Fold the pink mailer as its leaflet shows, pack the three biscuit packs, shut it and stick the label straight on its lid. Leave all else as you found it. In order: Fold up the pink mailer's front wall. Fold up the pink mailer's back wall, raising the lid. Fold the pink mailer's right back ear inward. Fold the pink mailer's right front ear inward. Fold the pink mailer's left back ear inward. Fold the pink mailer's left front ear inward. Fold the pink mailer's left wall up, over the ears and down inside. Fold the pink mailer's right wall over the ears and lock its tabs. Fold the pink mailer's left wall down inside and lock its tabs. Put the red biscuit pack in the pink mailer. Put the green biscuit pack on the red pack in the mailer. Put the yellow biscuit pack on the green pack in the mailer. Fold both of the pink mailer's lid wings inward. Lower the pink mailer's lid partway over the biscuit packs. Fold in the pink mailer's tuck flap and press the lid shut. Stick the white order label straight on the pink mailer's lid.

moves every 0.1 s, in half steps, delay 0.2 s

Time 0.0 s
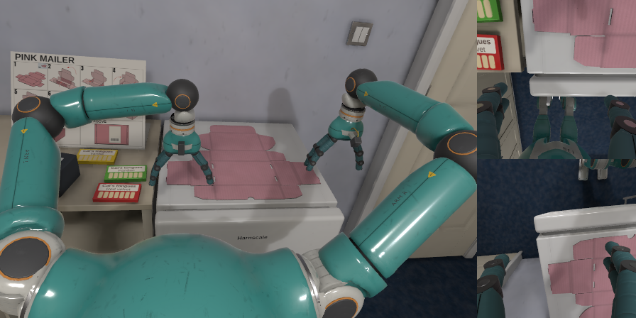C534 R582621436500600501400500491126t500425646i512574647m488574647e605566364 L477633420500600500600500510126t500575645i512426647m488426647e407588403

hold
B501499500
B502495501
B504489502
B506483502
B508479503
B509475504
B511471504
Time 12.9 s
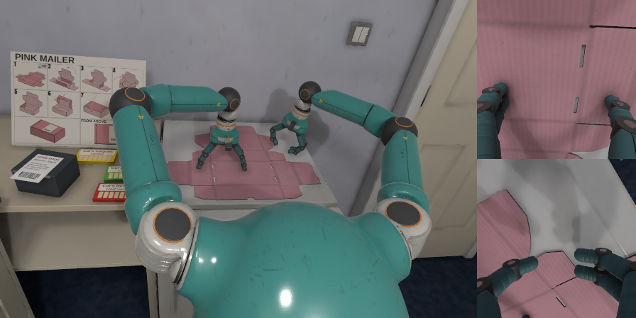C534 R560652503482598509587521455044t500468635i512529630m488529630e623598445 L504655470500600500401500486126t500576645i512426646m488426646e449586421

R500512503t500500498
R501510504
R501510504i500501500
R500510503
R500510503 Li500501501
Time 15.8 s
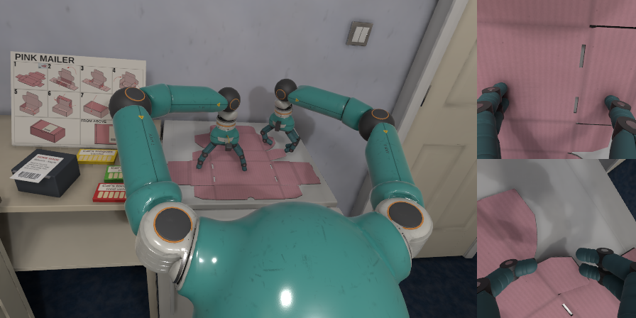C534 R555651504512598513590495456048t500468630i512531631m488535633e607595448 L504655470500600500401500486126t500576645i512426646m488426646e449586421

R488478501504500475500m500491497
R510478498503500493500m500491497
R530488469498502514500m500496499e570476492 Lm500502501
R537500437495500531500m500502501
R541506415494500541500m500504502 Lt500495501
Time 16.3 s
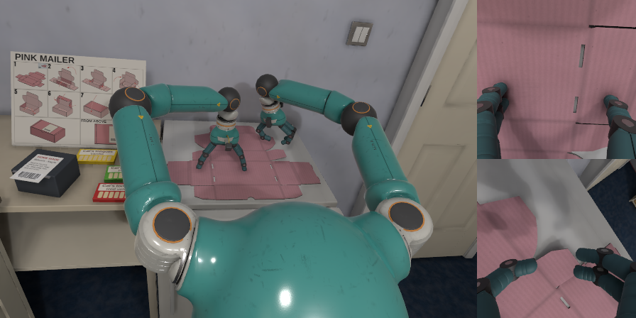C534 R554645503530594516587480455044t500468630i512531631m488527629e593591448 L503655470500600500401500486126t500575646i512426647m488426646e449586421

R543508401493500546500
R543510394492500547500
R541516391492500545500m500501500
R528524394494500533500e609514436
R511534402494500516500e562506456
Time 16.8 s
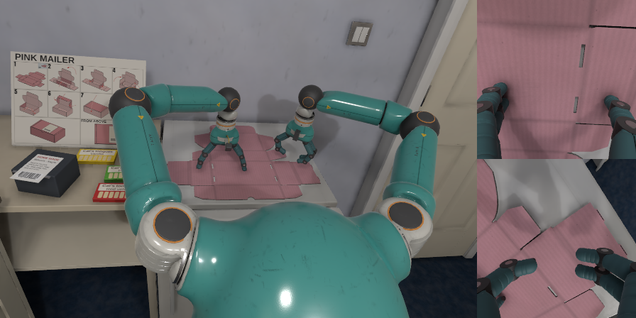C534 R564647478493599512589512456046t500468630i512531631m488530631e631590439 L503655470500600500401500486126t500575645i512426647m488426647e449586421

R500540420496500505500e531508478
R496544449e513510494
R496534473 Li500503501
R498518490
hold
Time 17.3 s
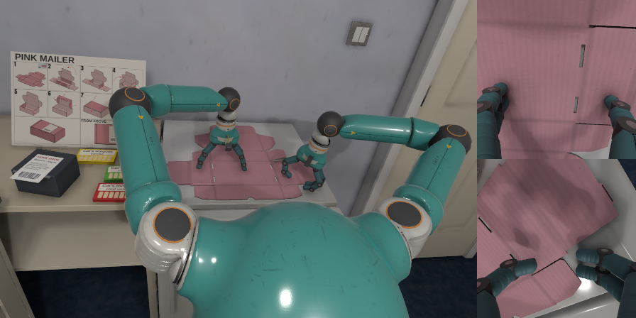C534 R566656457482598510587521455046t500468630i512531631m488531631e648593429 L503655470500600500401500486126t500575645i512426647m488426647e449586421

Lt500495503
Ri500501501m500502501
R501504502
Lm500502501
R497502500i500502502m500503502
R484502499
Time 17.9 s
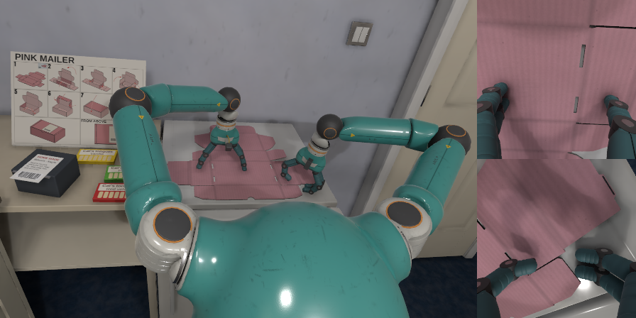C534 R566657456482598510587521455045t500468630i512530630m488530630e648593430 L504655470500600500401500486126t500575646i512426647m488426647e449586421

R480502499
R486504500i500502501m500502501
R493500500499500496500 Lt500494501
R493490500502500486500m500499501 Lm500502500
R491482501504500475500i500500499
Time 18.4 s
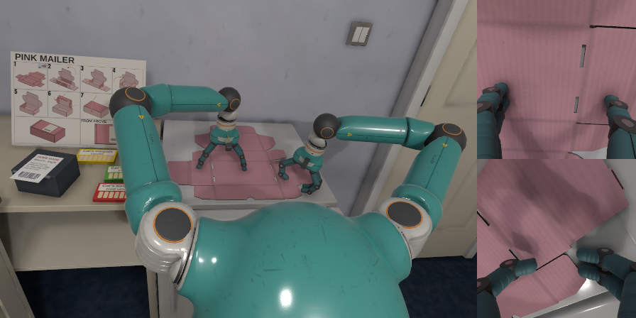C534 R563657456483598510587520455048t500468630i512532631m488534631e646593431 L504655470500600500401500486126t500575646i512426647m488426647e449586421

R490478502505502469500i500499499m500497500
R487476502504502468500m500496499
R481476501505500465500m500495499e420468529 Lt500494503
R478478501505500462500m500494498e409466527 Lm500502501
R476478500506500459500m500498499 Li500502501
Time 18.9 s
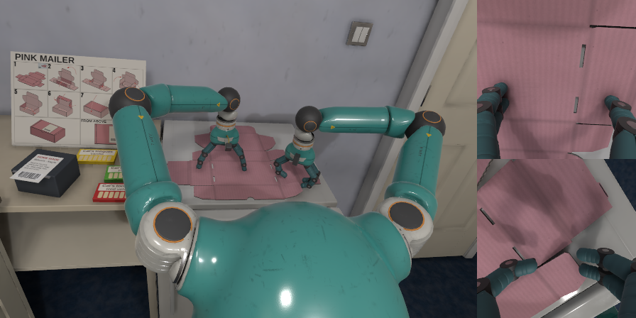C534 R562652456507599513590500456048t500468630i512532631m488534632e633588438 L503655470500600500401500486126t500575645i512426646m488426646e449586421

R484478502506500467500
R504476502502500482500
R522482499497492502500
R524496493488470525500
R521512485483454539500 Li500503501m500502502
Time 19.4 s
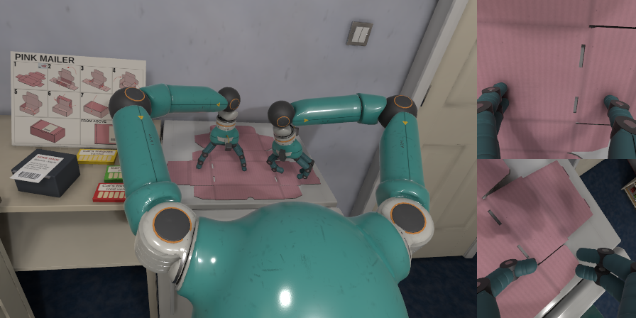C534 R560645456532593516587478456046t500468630i512532631m488531631e614582442 L503655470500600500401500486126t500575645i512426646m488426646e449586421

R520516483482450544500
R518518485481450545500
R517522486479448544500e594536449
R511530488482456537500
R501540492489474522500
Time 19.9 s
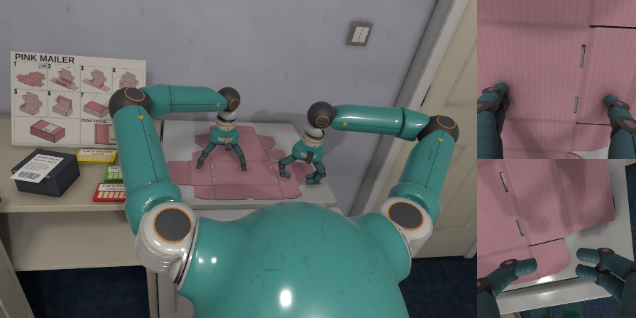C534 R564649451491599506600510497046t500468630i512532631m488531631e640589434 L503655470500600501401500486126t500575645i512426647m488426647e449586421

R495540496495490511500 Lm500502500
hold
R498506501500500500500
hold
hold
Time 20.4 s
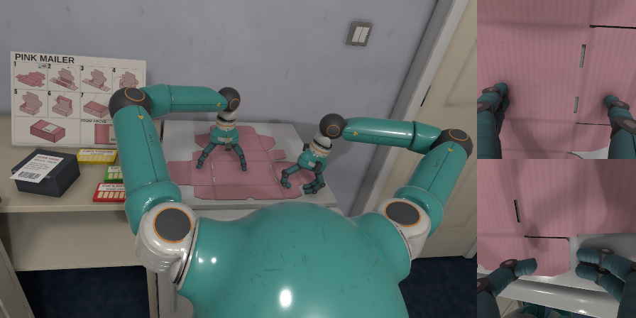C534 R564656449476597497596525513046t500468630i512532631m488531631e649595429 L503655470500600500401500486126t500575645i512426647m488426647e449586421

hold
Lt500494502
R501502504
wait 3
R504498512499528498500 Lm500503501
R506494523499558496500 Lt500493503
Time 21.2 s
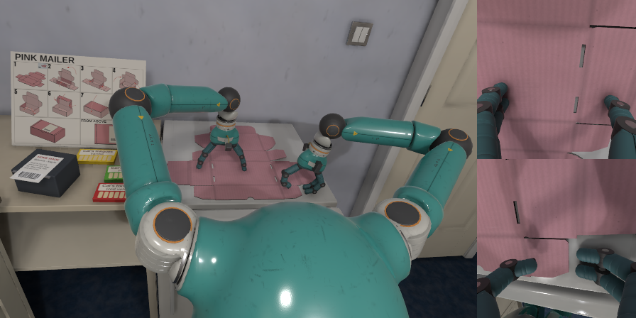C534 R564656450476597497596524513046t500468630i512532631m488531631e649595429 L503655470500600500401500486126t500575645i512426646m488426647e449586421

R507492527499570496500
R506496525500568497500e494486499
R502510520500552497500
R499524513500532497500
R499520506499514498500
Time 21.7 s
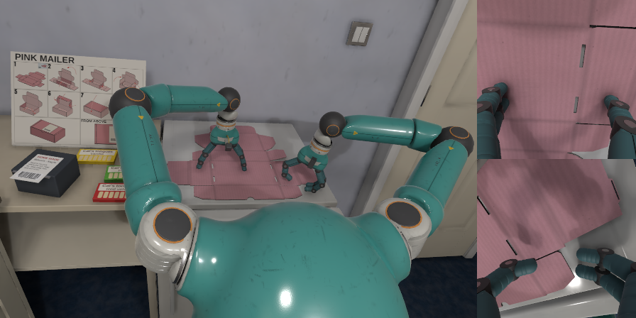C534 R566655455480598508591522464046t500468630i512532631m488531631e649593429 L503655470500600500401500486126t500575646i512426646m488426646e449586421

R500510503500504500500
Rm500502501
Li500502502
Ri500501502m500502502
hold
R497506500m500502502 Lt500494502i500503501
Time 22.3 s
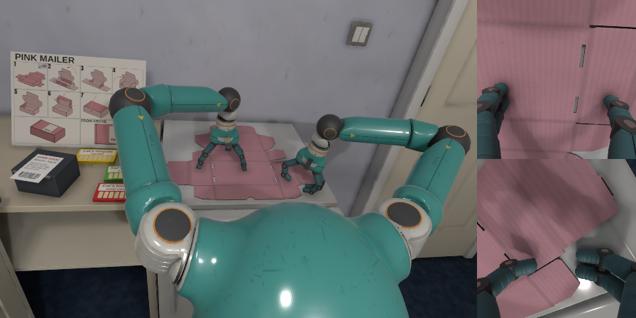C534 R566657456482598510587520455045t500468630i512531629m488530629e648593430 L503655470500600500401500486126t500575646i512426647m488426646e449586421

R487506499i500501502
R476506497i500501502m500503502
R480506499 Li500503500
R490506500500498500500m500501502
R492498499500500490500
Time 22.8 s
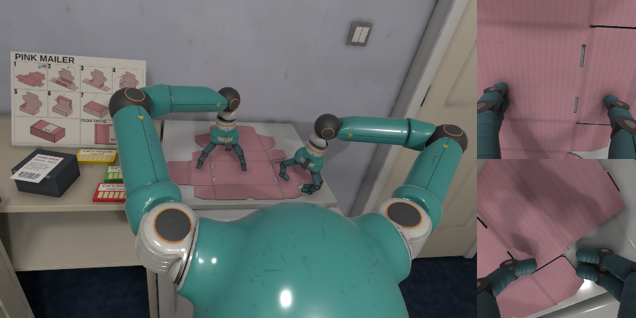C534 R564657456482598510587520455047t500468630i512531630m488532630e646593431 L503655470500600500401500486126t500575645i512426647m488426647e449586421

R492488499502500479500m500498502 Li500502501m500502501
R487480499505500472500m500497501
R487478499505500469500i500499499m500495499
R484478499506500467500m500493498
R480476499505500465500
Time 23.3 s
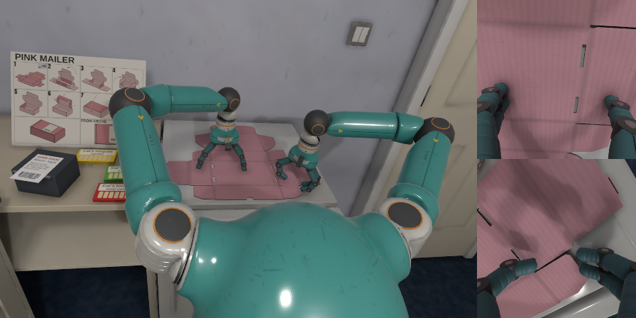C534 R562655456496599511589509455049t500468630i512532632m488536633e638591436 L503655470500600500401500487126t500575645i512426646m488426647e449586421

R474478498504500461500m500491497e401466526 Lt500493503
R474478498505500462500
R491476501504500475500m500489496
R511478502500496493500m500488496
R524492496492478516500m500496498
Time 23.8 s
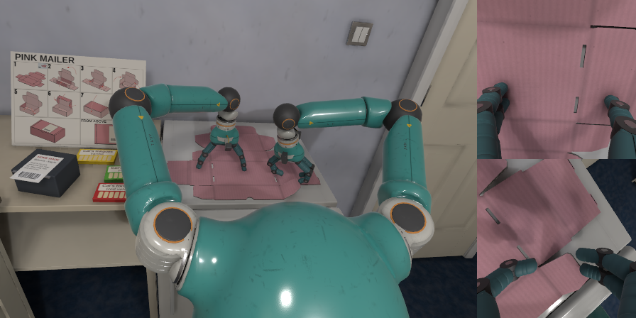C534 R558648455528595516587481455049t500468630i512531631m488536633e616583443 L503655470500600500401500487126t500575645i512426647m488426647e449586421

R522506487484460536500m500503501 Lm500502501
R522514482481450543500
R520516483481448545500m500504501
R517520486479450544500
R515524487481452543500 Lt500494502
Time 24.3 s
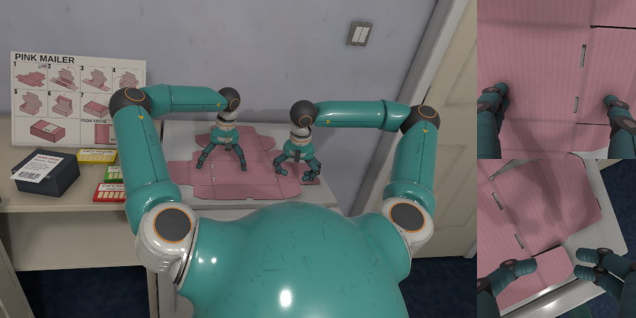C534 R562647453508599513598495479045t500468630i512531631m488529630e632586438 L503655470500600500401500487126t500575646i512426647m488426647e449586421

R505536489488466528500e548526471
R498544494495484513500
R494530499
R498512501498498501500
Li500502501
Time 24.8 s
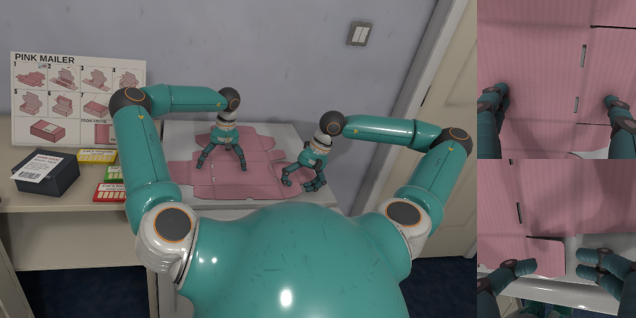C534 R564655449477597498596524513046t500468630i512531631m488531630e649595429 L503655470500600501401500487126t500575645i512426647m488426647e449586421

hold
R498500501t500503500i500496500m500496500
R492502496500502500500i500495500m500495500
R488502494t500506500i500495500 Lm500501500
R489498495500502503500t500505500i500495500m500495500
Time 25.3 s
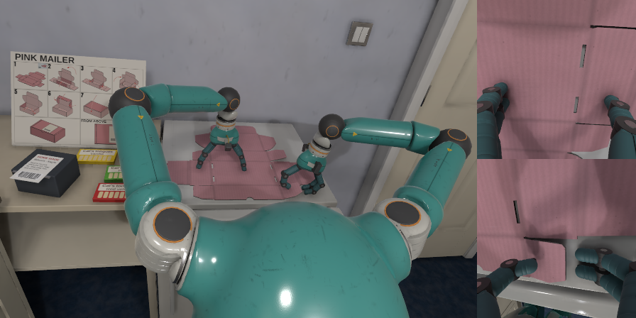C534 R564656449476597497596524513043t500469630i512529631m488529630e649596429 L503655470500600500401500487126t500575645i512426647m488426647e449586421

R494494499497500507500t500504500i500495500m500495500
R498492501498500514500t500503500i500495500m500495500 Li500502501
R500490503498500518500i500495500m500495500
R498490501498500521500t500503500i500495500m500495500
R496492501498500521500t500503500i500495500m500495500
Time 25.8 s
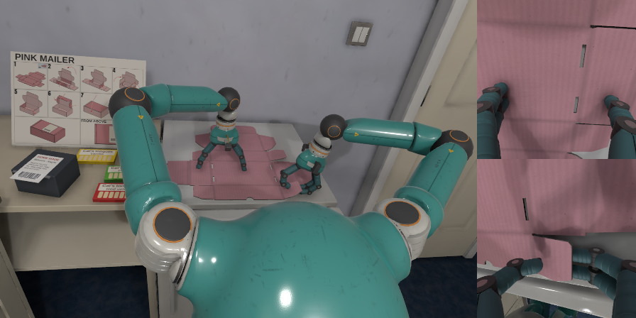C534 R562655448469595496594531512030t500475630i512522631m488522630e650596428 L503655470500600500401500487126t500575645i512426647m488426646e449586421

R496492501497500520500t500504500i500495500m500495500
R496494501495500518500t500504500i500495500m500495500
R493496500497500517500t500504500i500495500m500495500 Lt500493503
R491496501499500516500t500504500i500494500m500495500
R493498500499500513500t500504500i500500499m500500499
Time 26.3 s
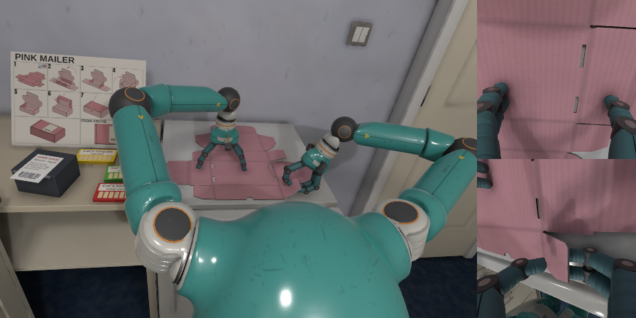C534 R560653448453588494587548511018t500480630i512515631m488516631e656598423 L503655470500600500401500487126t500575645i512426647m488426646e449586421

R496500501498500511500t500504500m500501500
Rt500505499
R498500501t500505499 Lm500502501
Rt500505499
Rt500504500
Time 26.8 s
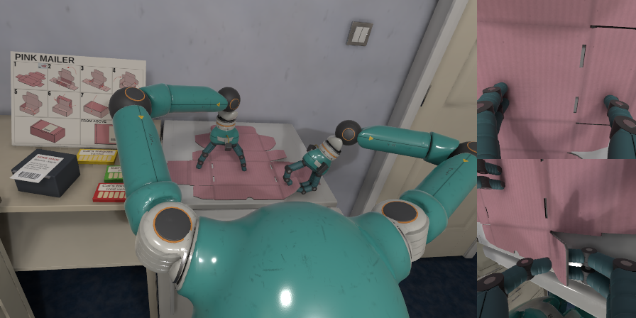C534 R559652448445583493582556511011t500486630i512515630m488515631e659599420 L503655470500600500401500487126t500575646i512426647m488426646e449586421

Rt500503500
Rt500503500 Lt500494502
Rt500503500
R499498506490506507500t500503500 Li500502500
R500494514471514518500t500499499i500499499m500498499
R502492520457522523500t500502497i500495498m500495498
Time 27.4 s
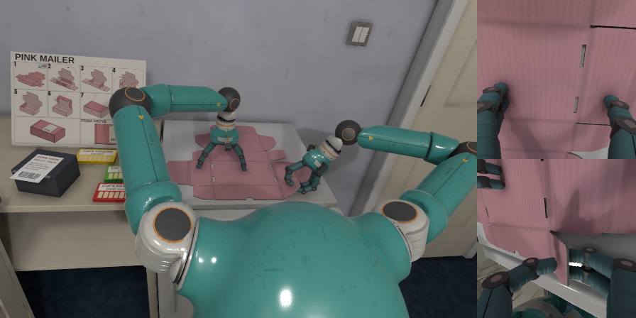C534 R559652448445583493582556511005t500493629i512515630m488515631e659599420 L503655470500600500401500487126t500575645i512426647m488426647e449586421

R502492523454526522500t500507494i500492496m500491495 Li500502501
R501494522454530515500t500510493i500490495m500489494
R503498522454534508500t500507495i500495497m500491495e502502499
R503502522452536505500t500508494i500496498m500489495
R502504520452538502500t500509492m500487494 Lt500493503
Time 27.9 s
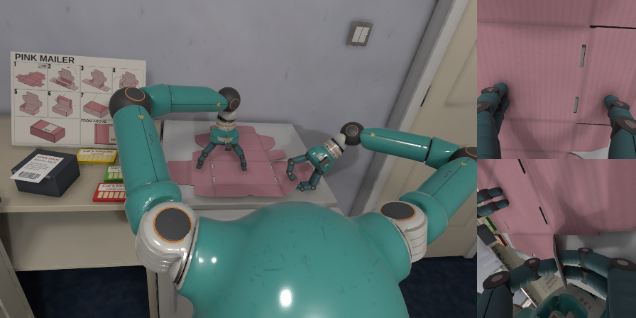C534 R559650451429567479570566473001t500494628i512509628m488514630e660602420 L503655470500600501401500486126t500575645i512426646m488426647e449586421

R503506518453538499500
R502508513454538498500i500497499
R501508509452538495500
R501506504453540492500
R500506503453540489500
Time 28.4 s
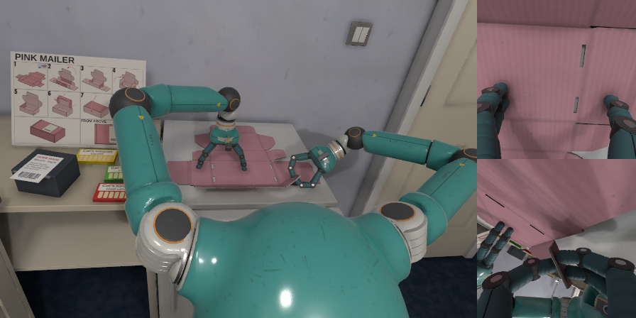C534 R560650456420556478552546428002t500493629i512508627m488516630e661603419 L503655470500600501401500486126t500575646i512426646m488426647e449586421

R500504500453538489500
R500504500453538489500
R500504500453538489500 Lt500494502
R498502501452536487500
R497498502450532484500t500513490i500497499m500485494
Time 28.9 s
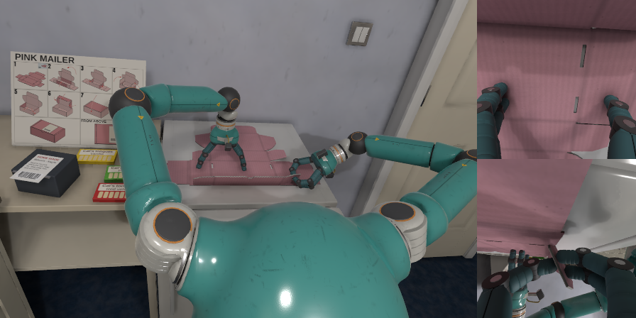C534 R561651456418554482525506403002t500493629i512508628m488516630e662603417 L503655470500600501401500487126t500575646i512426646m488426647e449586421

R497498502449528482500e486486515
R495498503449528482500 Lm500501501
R493498505449526480500t500513490i500495498m500488496 Li500502501
R493498505451526476500
R492496506453526472500 Li500502502
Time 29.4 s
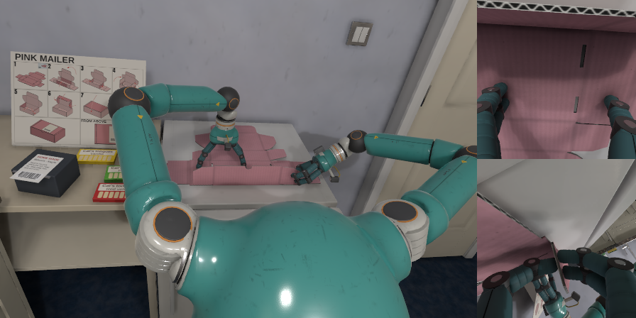C534 R561651457419556481494461408000t500494629i512509628m488513629e661600418 L503655470501600501401501487126t500575645i512426646m488426647e448586421

R492496506455524471500t500513490i500493497
R491496509454524469500
R491496509454524469500 Li500502501
R492498506464518474500t500513489i500493496m500492497e468480525
Li500502500
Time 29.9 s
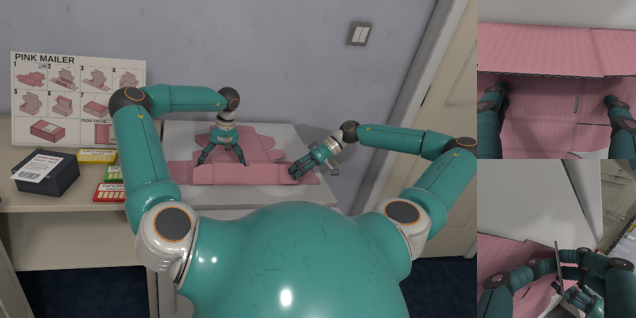C534 R560651458429565473462432437000t500494629i512509629m488511629e655597424 L503655470500600501401500486126t500575645i512426647m488426647e449586421

Lt500493503
R497502502499500498500
R498502501510494508500
R500504497532482521500 Lm500501500
R503504493547474533500
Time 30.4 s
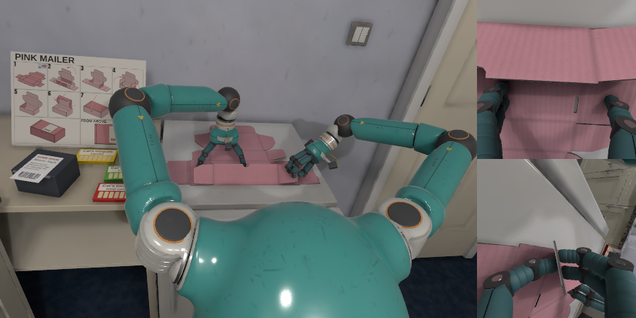C534 R560650458434568468450428451000t500494629i512509629m488512629e651595427 L503655470500600501401500486126t500575646i512426647m488426647e449586421

R501504492553470536500m500492498
R501504492556468534500
R501502494558466527500 Lt500494502
R499502496561466523500
R499500496559466522500
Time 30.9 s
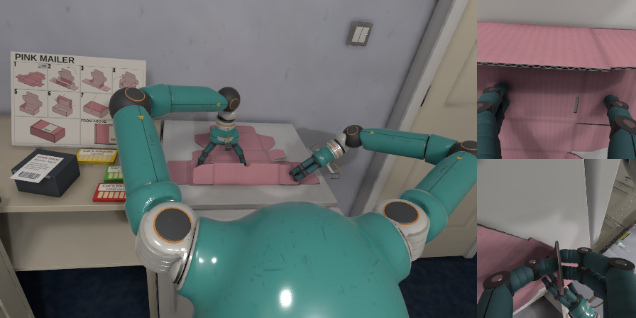C534 R561651457422559479482447417000t500494629i512510629m488510630e659599420 L503655470500600501401500486126t500575646i512426647m488426647e449586421

R500500493561468518500 L502500499
R499500491565472513500 L502478499m500501500
R499500491553482509500 L502468499
R501500494527492503500 L500476500t500501500i500499500
Rt500513489i500491496m500494498 Lt500505499m500499500
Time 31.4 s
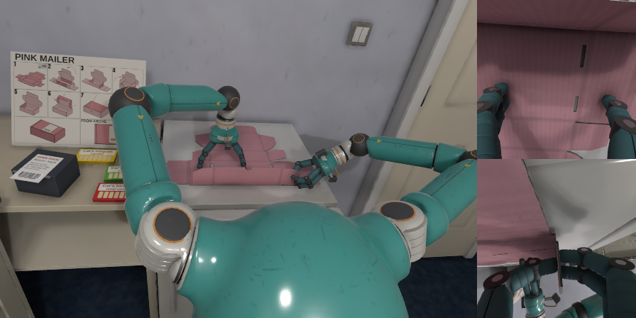C534 R561651456417555488514500401000t500495628i512510629m488510630e663602415 L503653470500600500401500486126t500571647i512427647m488427647e449585421

Lt500505498
hold
hold
hold
hold
